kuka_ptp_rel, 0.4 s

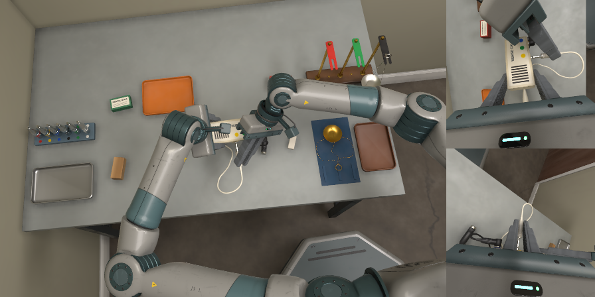R joints 73 -16 -77 61 -81 75 -126, 478 351 127, -40 47 -79, -17 80 57, 12. L joints 44 69 -35 113 -94 84 -57, 562 404 163, 25 -29 -92, -97 -1 -26, 64. Torso joints 705. Camera 169 385 1227, 31 1 -95, -16 -99 -6

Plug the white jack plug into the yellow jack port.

R: PTP_REL {A1 0.45, A2 -0.21, A3 0.18, A4 -1.19, A5 -0.04, A6 -0.09, A7 -0.09}
R: GRIP(0.0)
L: PTP_REL {A1 0.10, A2 -0.07, A3 -0.05, A4 -0.07, A5 0.11, A6 0.22, A7 -0.45}
L: GRIP(53.7)
